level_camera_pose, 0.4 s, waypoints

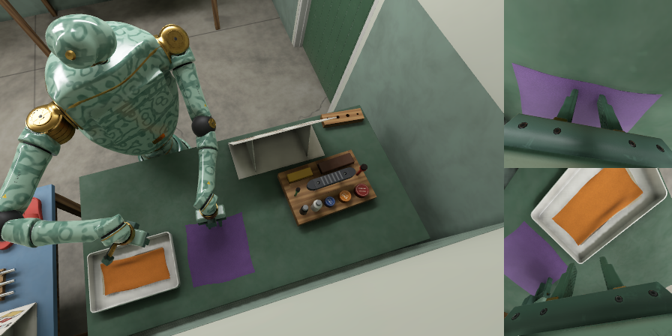R -400 1014 154, 0 100 1, -98 0 20, 44. L -160 1185 244, 5 98 -20, 98 0 22, 36. Base. Camera 2000, 0 92 39, 100 0 0
R400754288500600501402500520044 L460796311505598480598500522036 B500500500

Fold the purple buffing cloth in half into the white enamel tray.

L460797311504598479598501522029
